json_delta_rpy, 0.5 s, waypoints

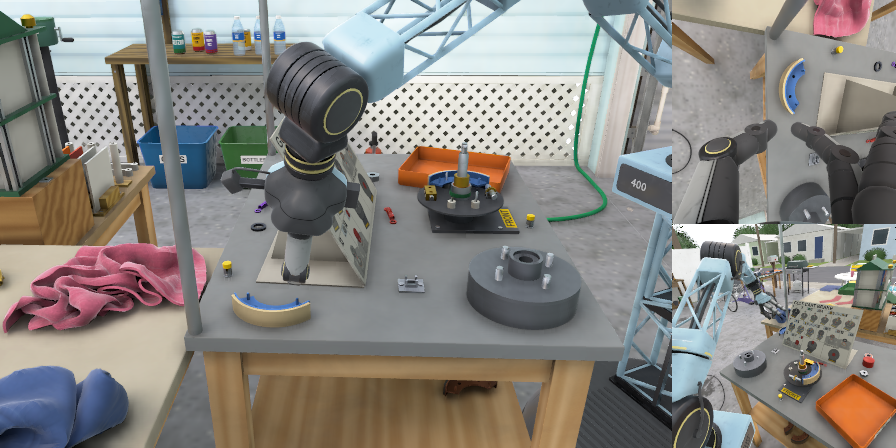R 903 17 143, -2 -37 -93, -43 -84 34, 18, tips 0 -21 176, 30 124 157, 0 20 178, -30 124 157. Base. Camera 1135 708 555, -35 -83 -44, -92 39 -1

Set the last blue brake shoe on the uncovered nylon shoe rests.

{"arm": {"position": {"x": 37.4, "y": -54.3, "z": -48.9}, "rotation": {"roll": -0.9, "pitch": -0.9, "yaw": -6.1}, "thumb": {"thumb_x": 0.0, "thumb_y": -0.1, "thumb_z": 0.0}, "index": {"index_x": 0.0, "index_y": -0.6, "index_z": 0.6}, "middle": {"middle_x": 0.0, "middle_y": 0.6, "middle_z": 0.0}, "ring": {"ring_x": 0.0, "ring_y": -0.5, "ring_z": 0.7}}}
